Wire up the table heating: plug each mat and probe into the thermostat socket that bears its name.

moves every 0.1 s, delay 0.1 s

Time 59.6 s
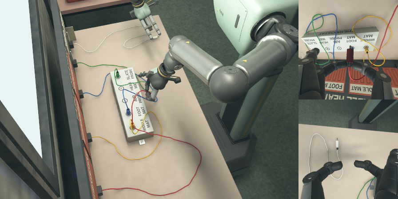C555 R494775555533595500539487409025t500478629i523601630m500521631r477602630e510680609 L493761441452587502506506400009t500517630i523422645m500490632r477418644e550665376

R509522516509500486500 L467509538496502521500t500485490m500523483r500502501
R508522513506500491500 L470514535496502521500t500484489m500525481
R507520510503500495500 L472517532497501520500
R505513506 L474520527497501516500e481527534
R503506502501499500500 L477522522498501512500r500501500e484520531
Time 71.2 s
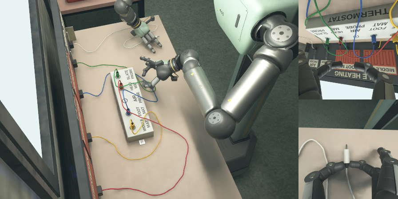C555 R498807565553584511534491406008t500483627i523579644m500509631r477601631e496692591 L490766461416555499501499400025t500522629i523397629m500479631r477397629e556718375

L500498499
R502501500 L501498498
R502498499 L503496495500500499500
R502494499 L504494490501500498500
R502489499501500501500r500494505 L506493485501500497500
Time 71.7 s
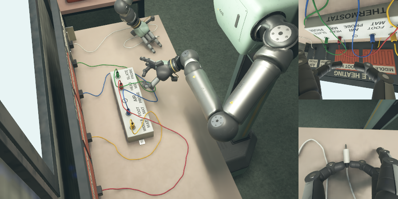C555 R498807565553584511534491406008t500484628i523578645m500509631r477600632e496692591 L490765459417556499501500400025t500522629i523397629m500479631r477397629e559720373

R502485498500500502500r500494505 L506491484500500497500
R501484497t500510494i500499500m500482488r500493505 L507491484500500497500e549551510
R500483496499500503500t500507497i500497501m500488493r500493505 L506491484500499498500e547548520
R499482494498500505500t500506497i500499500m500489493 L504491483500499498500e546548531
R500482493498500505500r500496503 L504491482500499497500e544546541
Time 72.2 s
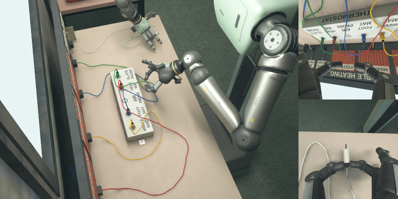C555 R498799563550586510534491407008t500484628i523576646m500509631r477590639e498688595 L493761450420560499502500400025t500522629i523397629m500479631r477397629e585747377

R500481493498500505500i500501500r500498501 L505490482500500497500e538540548
R500480491498499506500 L506490480500499497500e530534554
R498474485496499509500i500501500r500501499 L506487473500499497500e525532570
R497468479495499512500 L508485466500498496500e513525577
R496465474494499514500 L510485461500498494500e497514573
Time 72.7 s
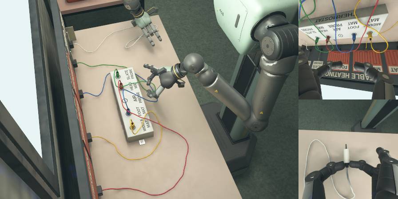C555 R497789559539592506536491407008t500484628i523577646m500509631r477584643e504682603 L495756440424565499502501400025t500522629i523397629m500479631r477397629e606770410

R494464467493499515500 L511484456500498493500e481504554
R493465461493499516500 L511487454500498493500
R493469458493499516500 L510490453500498492500
R492471454493499517500 L510495453500498491500
R491475453493499517500e490487487 L510502456500498491500
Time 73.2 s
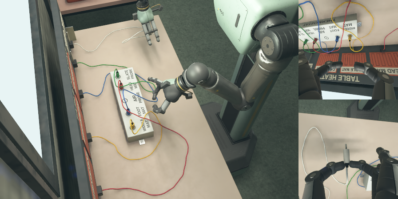C555 R493771540512599495541490409008t500484628i523577645m500509631r477584643e510677608 L501751417433574497505501400025t500522629i523397629m500479631r477397629e598773437

R491479451492498517500e487486483 L509508464500498493500
R490482450492498517500 L507513473500498495500
R490486449492499517500t500507496m500488493 L505512484
R490489447492499517500m500489493 L502507492
R490493448493498517500m500488493 L501503497
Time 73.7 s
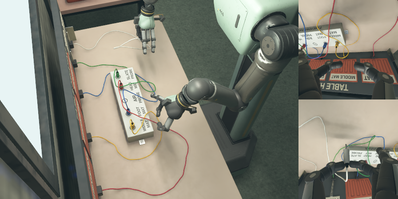C555 R486760511478595480546492412008t500484628i523577645m500509631r477584643e502670597 L506756400442582496508501400025t500522629i523397629m500479631r477397629e591772436

R489495448493498517500t500509495m500486491e475495454
R488499448492499517500t500510494m500484489e477498450
R489502450492499517500t500511493m500482487
R489506452493499518500t500513492m500480485
R488510453493499518500t500514491m500478483
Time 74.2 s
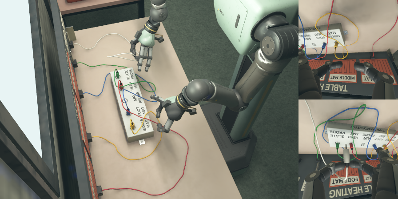C555 R479759482451580466551495414008t500484628i523577645m500509631r477584643e489669572 L505757400442582496508500400025t500522629i523397629m500479631r477397629e592772436

R488514456493498518500m500478484
R488517459493498517500t500515491m500476483e491528461
R489519463494499514500e495524465
R489522467496499510500e498517469
R490522474498499506500e499510474
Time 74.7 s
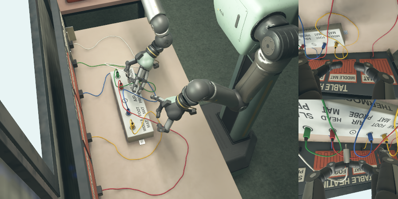C555 R473766461433560457553499415007t500484629i523577645m500509632r477584643e484681547 L505757400442582496508500400025t500522629i523397629m500479631r477397629e592772436

R491521480499500503500e501506475
R493519486
R495516490t500514491m500479484
R497510494t500512493m500481487
R499505497t500508495i500498501m500487491r500504498
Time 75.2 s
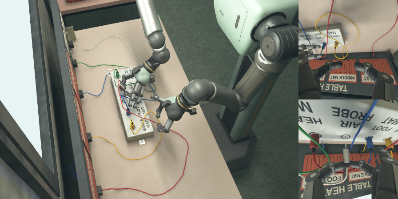C555 R468777449430555456553500415007t500484629i523577645m500509632r477584643e484686535 L505757399442582496508500400025t500522629i523397629m500479631r477397629e592772436

R500502499t500508496i500499500m500488493
Rr500504497
Ri500501499
R501499501m500488492r500500499
Rr500497502
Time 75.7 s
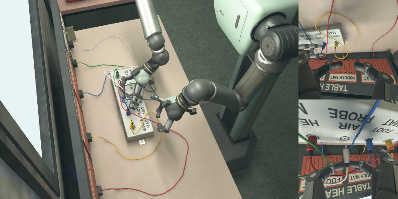C555 R467779448430555455553500416007t500484629i523576646m500509632r477587641e484686533 L506757400442582496508500400025t500522629i523397629m500479631r477397629e592772436

Rr500495503
R501499501r500494503
R501499502r500498501 L501499501
Rr500498501
Rr500498501
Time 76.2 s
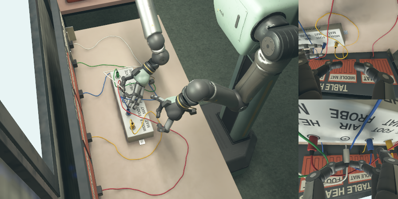C555 R467779449430555455553500416007t500484629i523577645m500509632r477582644e484686534 L505756400442582496508500400025t500522629i523397629m500479631r477397629e592772436

L501499501
hold
Rt500508495i500508496r500509494
Ri500514492r500514492
Ri500514492r500514491
Ri500514491r500513490
Ri500512492r500506495
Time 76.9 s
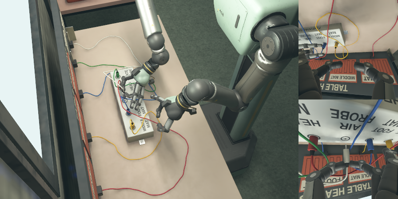C555 R467778449430555455554500416007t500484629i523588639m500509632r477593637e484686534 L505756400442582496508500400025t500522629i523397629m500479631r477397629e592772436

Ri500509493
Ri500507494r500505496
Ri500505496r500505496
hold
hold
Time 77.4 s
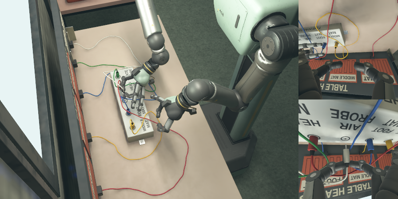C555 R467779449430555455554500416007t500484629i523602629m500509632r477598634e484686534 L505756400442582496508500400025t500522629i523397629m500479631r477397629e592772436

R500502500
R500506500
R500509501
R501509501
R501508500
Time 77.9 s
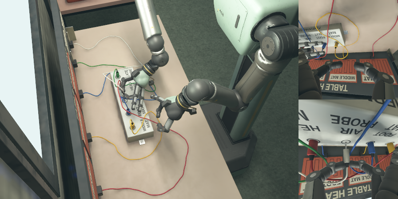C555 R467782449430555456553500415007t500484629i523604628m500509632r477600631e484686533 L505756400442582496508500400025t500522629i523397629m500479631r477397629e592772436

R501506500
R501503501
hold
L500500501500500499500
hold
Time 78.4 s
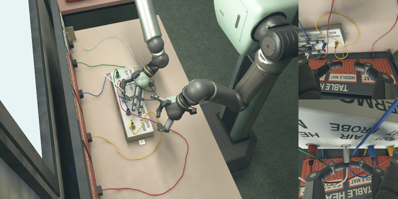C555 R467784449430555455553500415007t500484629i523604628m500509632r477600631e485687531 L506756400442582496508500400025t500522629i523397629m500479631r477397629e592772436

L501499500
hold
hold
hold
R501503500
R501506501
